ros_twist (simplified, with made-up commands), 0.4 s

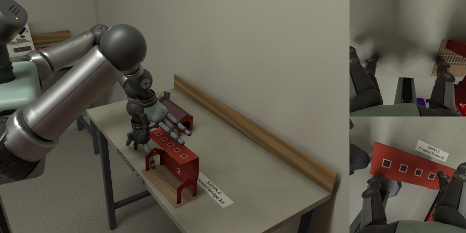R 509 1 1082, 31 2 -95, 57 -80 17, 126, tips 0 -73 146, 23 102 130, 0 74 147, -23 101 130. L 477 159 896, 9 2 -100, 22 -98 0, 126, tips 0 76 145, 23 -103 129, 0 -74 147, -23 -102 129. Base. Camera 203 -949 1711, 30 82 -48, 94 -34 1

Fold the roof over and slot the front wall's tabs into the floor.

right_twist: {linear: {x: 0.035, y: 0.024, z: -0.048}, angular: {x: -0.08, y: -0.18, z: 0.45}}
right_gripper: {position: 0.126}
right_thumb: {thumb_x: 0.000, thumb_y: -0.007, thumb_z: -0.002}
right_index: {index_x: 0.000, index_y: 0.000, index_z: 0.000}
right_middle: {middle_x: 0.000, middle_y: 0.000, middle_z: 0.000}
right_ring: {ring_x: 0.000, ring_y: 0.000, ring_z: 0.000}
left_twist: {linear: {x: 0.000, y: 0.000, z: 0.000}, angular: {x: 0.00, y: 0.00, z: 0.00}}
left_gripper: {position: 0.126}
left_thumb: {thumb_x: 0.000, thumb_y: 0.000, thumb_z: 0.000}
left_index: {index_x: 0.000, index_y: 0.000, index_z: 0.000}
left_middle: {middle_x: 0.000, middle_y: 0.000, middle_z: 0.000}
left_ring: {ring_x: 0.000, ring_y: 0.000, ring_z: 0.000}
cmd_vel: {linear: {x: 0.000, y: 0.000}, angular: {z: 0.000}}
